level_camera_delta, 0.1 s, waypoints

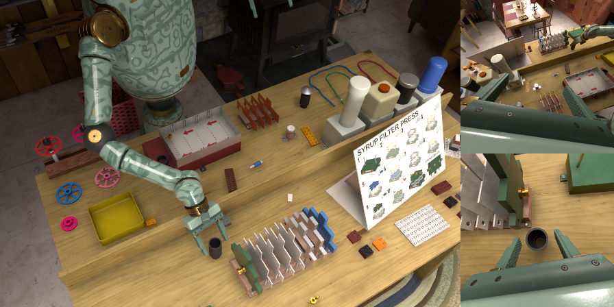R -36 1112 537, 37 80 -48, -78 -2 -63, 67. L 148 734 1209, 24 56 -79, -95 30 -7, 110. Base. Camera 1185, 1 78 62, 100 -1 0

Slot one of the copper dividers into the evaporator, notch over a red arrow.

R502504497500500500500 L500500500500500500500 B500500500
